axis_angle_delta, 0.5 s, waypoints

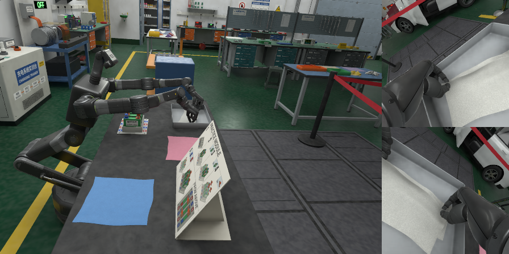R 736 -86 825, -2 4 -100, 99 -14 -2, 0, tips 15 40 124, 16 54 125, 7 45 63, -10 43 56, -22 42 51. L 799 119 829, -7 -23 -97, -97 24 1, 0, tips 15 -41 123, 17 -55 124, 6 -45 63, -10 -43 56, -22 -42 51. Base. Camera 526 -1572 1513, 12 89 -44, 99 -10 8

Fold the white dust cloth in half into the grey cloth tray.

right position: -0.4 0.0 2.5; thumb: 0.1 1.4 -0.5; index: 0.2 -1.3 -0.5; middle: 0.0 0.0 0.0; ring: 0.0 0.0 0.0; little: 0.1 -0.1 0.1
left position: -1.1 0.2 2.8; rotation: -0.31 -0.24 0.92 1.1; thumb: 0.2 -1.1 -0.4; index: 0.1 1.2 -0.5; middle: 0.0 0.0 0.0; ring: 0.0 0.0 0.0; little: 0.0 0.0 0.0
base: 0.0 0.0 0.0
